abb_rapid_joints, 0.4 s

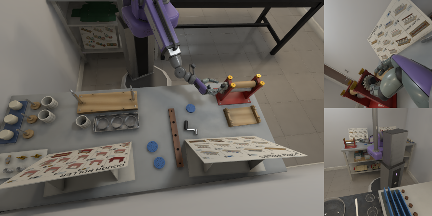R joints 0 65 24 121 -38 -35, 684 149 990, 36 93 0, 93 -36 -9, 35, tips 15 23 121, 24 72 123, 6 73 122, -9 30 76, -18 32 68. Torso joints 697. Base. Camera 949 -412 1705, -35 26 -90, 47 88 7
MoveAbsJ [-0.3,65.1,23.5,120.9,-37.6,-34.9], vmax, fine, tool0;
g_MoveTo 34.7;
Set_thumb [15.2,22.6,121.3];
Set_index [23.5,72.0,122.7];
Set_middle [6.4,72.7,122.3];
Set_ring [-8.5,30.5,76.3];
Set_little [-17.9,32.2,67.7];
Set_torso [697.0];
Set_base [0.0,0.0,0.0];

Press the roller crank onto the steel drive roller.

MoveAbsJ [-0.4,66.1,22.2,119.7,-37.0,-33.4], vmax, fine, tool0;
Set_thumb [15.2,21.9,121.4];
Set_index [23.5,72.9,122.7];
Set_middle [6.5,72.7,122.3];
Set_ring [-9.2,31.4,77.3];
Set_little [-18.1,32.8,70.4];
Set_base [0.0,-0.1,0.0];
